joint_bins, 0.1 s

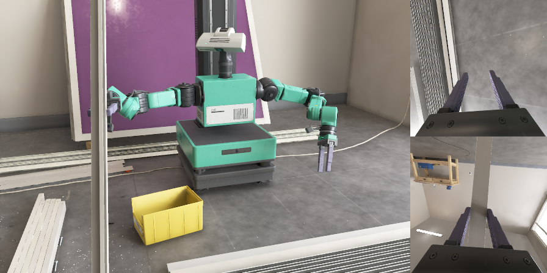R joints 91 69 -81 65 45 -8 40, 681 -552 541, 98 -17 6, 17 99 0, 38. L joints -17 77 9 127 75 -62 120, 457 295 177, 39 -26 -88, -91 0 -41, 50. Torso joints 19. Camera 1699 -517 791, -92 23 -31, 25 97 -2

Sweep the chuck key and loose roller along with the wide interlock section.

158 132 97 134 177 128 88 94 128 128 128 128 128 128 128 159 128
